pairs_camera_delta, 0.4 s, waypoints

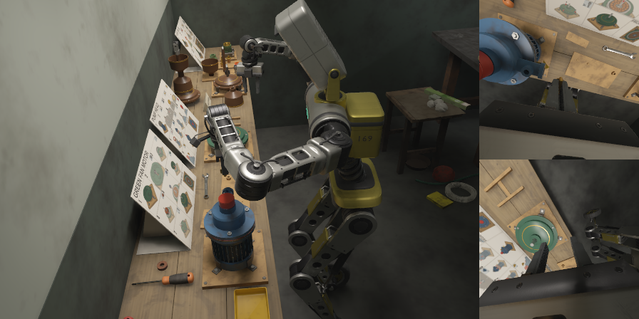R 54 -307 1802, 8 82 57, 96 8 -26, 44. L -48 35 1350, 8 81 58, -9 -57 82, 5. Base. Camera 1064, -8 -82 -57

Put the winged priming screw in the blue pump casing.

R: position x=+0 y=+0 z=+0 | L: position x=+3 y=+21 z=-63 rotation rx=-1.8 ry=-15.7 rz=-11.1 grip=-5 | base forward=+0 left=+0 turn_left=+0.0
